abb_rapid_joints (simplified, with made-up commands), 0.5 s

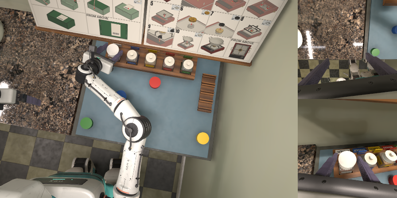R joints 106 13 -113 68 65 -71 88, 721 -156 133, 66 -30 -69, -42 -91 1, 69. L joints 116 34 -81 87 -68 114 -120, 440 175 279, 0 0 -100, 0 -100 0, 128. Torso joints 372. Base. Camera 332 -328 1158, 15 0 -99, 2 -100 1
T_ROB_R: MoveAbsJ [106.1,12.7,-113.4,68.1,64.6,-71.0,87.7], v10, fine, tool0;
T_ROB_R: g_MoveTo 69.2;
T_ROB_L: MoveAbsJ [116.3,34.3,-80.5,87.4,-67.5,114.2,-120.2], v10, fine, tool0;
T_ROB_L: g_MoveTo 128.0;
Set_torso [371.7];
Set_base [0.0,0.0,0.0];

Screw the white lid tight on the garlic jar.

T_ROB_R: MoveAbsJ [105.0,33.4,-109.2,79.4,76.8,-42.7,40.1], v200, fine, tool0;
T_ROB_L: MoveAbsJ [116.4,34.2,-80.5,87.2,-67.5,114.3,-120.2], v10, fine, tool0;
Set_torso [370.8];
